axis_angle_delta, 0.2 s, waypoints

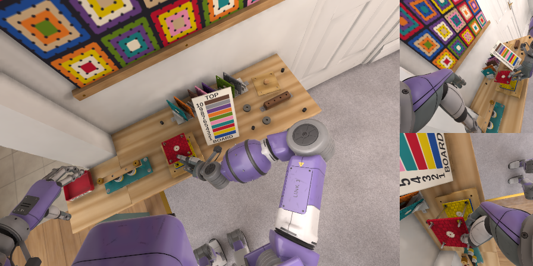R 489 -66 118, 78 61 -13, -12 -7 -99, 2, tips 15 38 124, 23 55 126, 6 55 125, -10 43 56. L 440 197 406, 17 0 -98, -81 58 -14, 96, tips 15 12 123, 21 -106 124, 4 -106 125, -13 -107 122. Base. Camera 229 -174 926, 37 -1 -93, -42 -89 -16

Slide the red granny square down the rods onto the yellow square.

right position: 0.1 0.0 -2.8; rotation: 0.03 1.00 0.00 6.6; gripper: 0.0; thumb: 0.2 1.5 -0.5; index: -0.2 -0.8 -0.3; middle: 0.0 -0.6 -0.3; ring: 0.0 0.0 0.0
left position: 0.0 0.0 0.0
base: 0.0 0.0 0.0
